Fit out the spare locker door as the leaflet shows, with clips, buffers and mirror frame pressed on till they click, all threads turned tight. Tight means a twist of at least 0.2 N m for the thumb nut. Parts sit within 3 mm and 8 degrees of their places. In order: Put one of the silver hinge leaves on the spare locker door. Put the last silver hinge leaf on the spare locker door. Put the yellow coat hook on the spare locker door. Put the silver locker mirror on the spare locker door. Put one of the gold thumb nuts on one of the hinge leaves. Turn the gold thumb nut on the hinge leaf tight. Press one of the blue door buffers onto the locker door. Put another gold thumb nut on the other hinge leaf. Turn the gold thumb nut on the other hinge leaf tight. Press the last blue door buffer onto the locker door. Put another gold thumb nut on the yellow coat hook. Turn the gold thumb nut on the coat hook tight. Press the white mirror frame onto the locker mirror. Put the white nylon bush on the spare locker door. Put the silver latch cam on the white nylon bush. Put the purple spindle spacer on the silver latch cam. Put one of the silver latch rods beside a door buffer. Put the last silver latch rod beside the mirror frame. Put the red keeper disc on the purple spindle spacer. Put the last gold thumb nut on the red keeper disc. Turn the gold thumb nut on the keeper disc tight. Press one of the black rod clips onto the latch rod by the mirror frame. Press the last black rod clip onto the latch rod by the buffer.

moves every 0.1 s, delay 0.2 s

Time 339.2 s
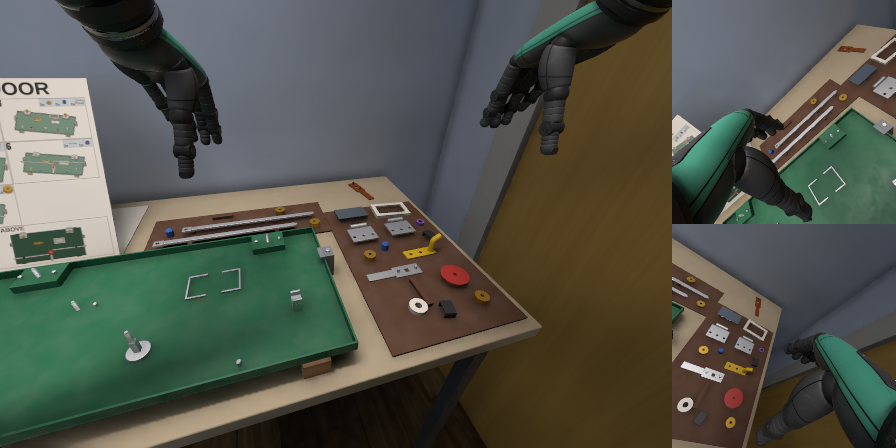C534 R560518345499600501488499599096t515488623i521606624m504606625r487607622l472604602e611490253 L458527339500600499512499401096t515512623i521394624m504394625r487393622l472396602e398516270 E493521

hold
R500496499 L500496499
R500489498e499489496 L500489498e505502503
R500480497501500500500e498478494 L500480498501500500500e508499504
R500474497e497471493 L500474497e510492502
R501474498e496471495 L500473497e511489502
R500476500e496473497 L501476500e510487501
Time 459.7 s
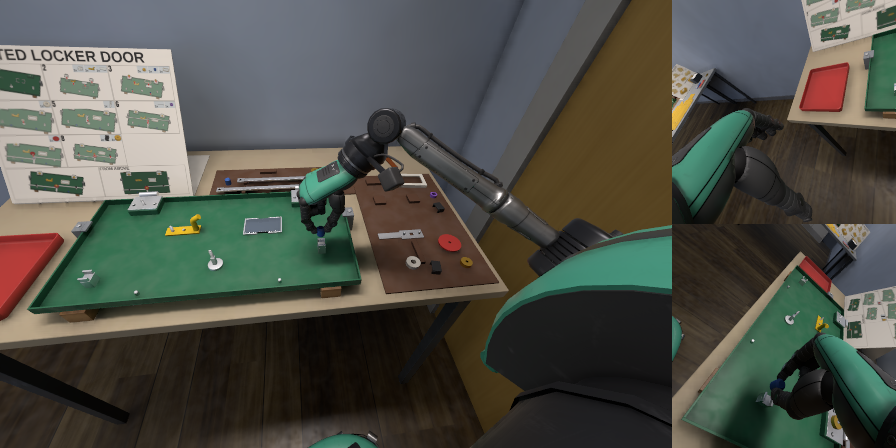C545 R495590346501600501401501485003t515534624i516559625m507545563r490542556l478542551e587566311 L369556261500600500576500435096t515512623i521394624m504394625r487393622l472396602e396520160 E470540

R468516472500497501500
R477528479500497501500
R488530489500497500500
R496524497
R500514500
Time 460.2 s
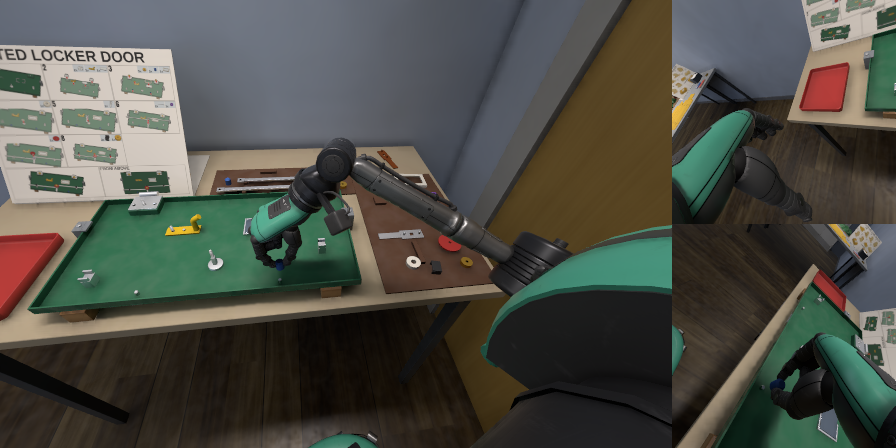C545 R478599331501600501402501479003t515534624i516559625m507545563r490542556l478542551e576574312 L369556261500600500576500435096t515512623i521394624m504394625r487393622l472396602e396520160 E470540

hold
hold
hold
R500501500
R500504500
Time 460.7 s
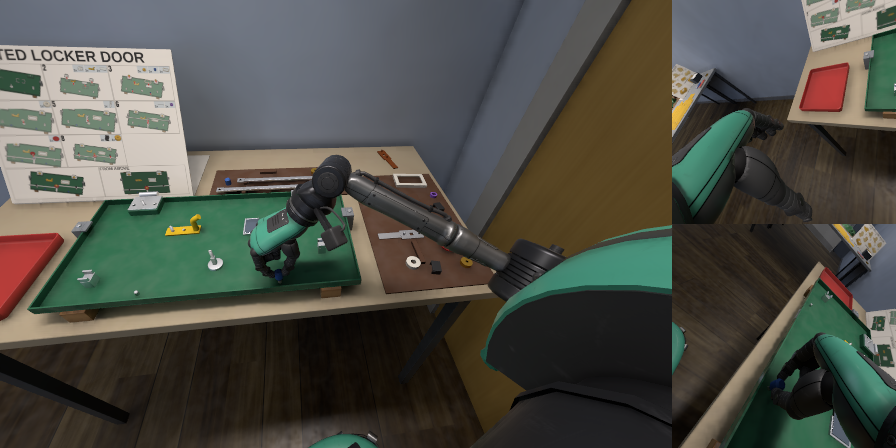C545 R478604331501600501402501478003t515534624i516559625m507545563r490542556l478542551e576576311 L369556261500600500576500435096t515512623i521394624m504394625r487393622l472396602e396520160 E470540

R500505500499500500500
R501504500
R501503500
R500502500
R500502500
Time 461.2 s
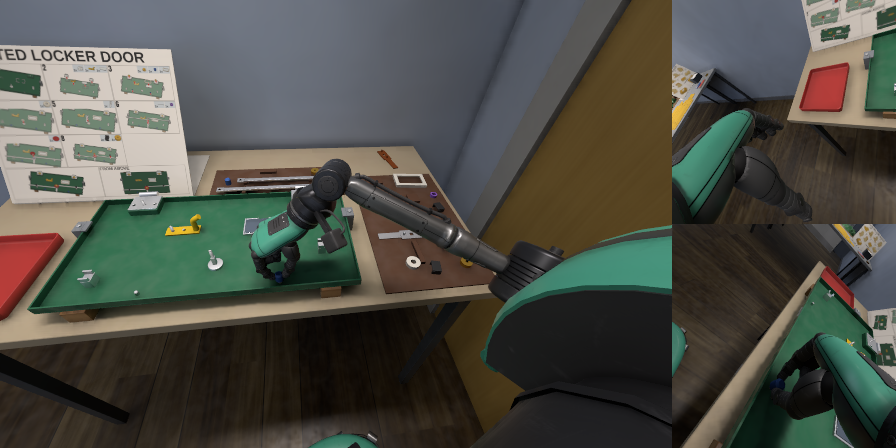C545 R478606331501600500402501478003t515534624i516559625m507545563r490542556l478542551e576576310 L369556261500600500576500435096t515512623i521394624m504394625r487393622l472396602e396520160 E470540

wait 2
R500499500
hold
R500501500
R500502500
R500503500
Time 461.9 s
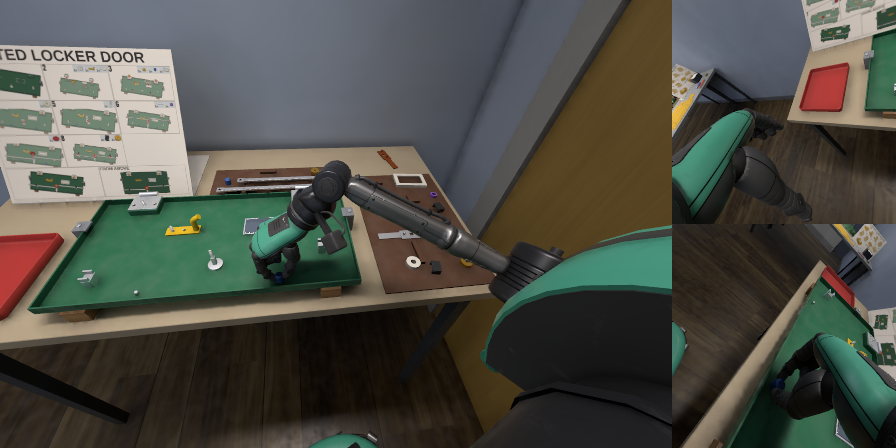C545 R478606331501600500402501479003t515534624i516559625m507545563r490542556l478542551e576576310 L369556261500600500576500435096t515512623i521394624m504394625r487393622l472396602e396520160 E470540

R500503500
R500503500
R500502500
R500503500
R500504500
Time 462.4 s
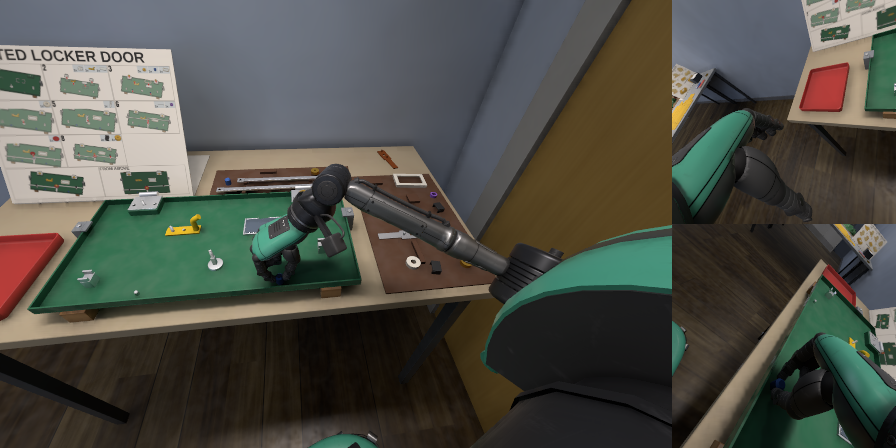C545 R478608331501600500402501478003t515534624i516559625m507545563r490542556l478542551e576577310 L369556261500600500576500435096t515512623i521394624m504394625r487393622l472396602e396520160 E470540

R500505500
R500506500
R500507500
R500508500
R501509500
R501509500
